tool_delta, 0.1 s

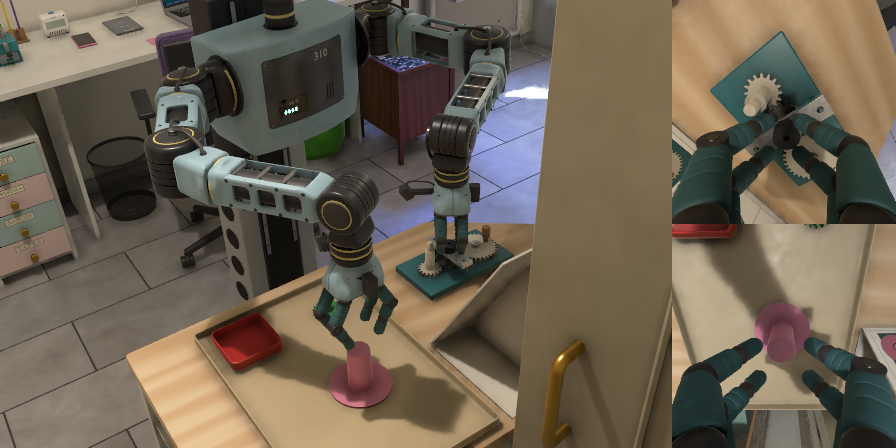R -21 743 813, 0 100 -1, 84 0 54, 38, tips 18 -27 131, 19 26 131, -19 26 131, -19 -26 131. L 153 797 1087, 0 100 0, 6 0 100, 16, tips 19 16 131, 19 -16 131, -19 -16 131, -19 16 131. Base. Camera 862, -4 56 83, 100 7 0

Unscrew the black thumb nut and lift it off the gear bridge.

R539518479500500500501t500500501i500501501m500501501r500499500 L500501501500500500499t500500500i500500500m500500500r500500500 B500500500
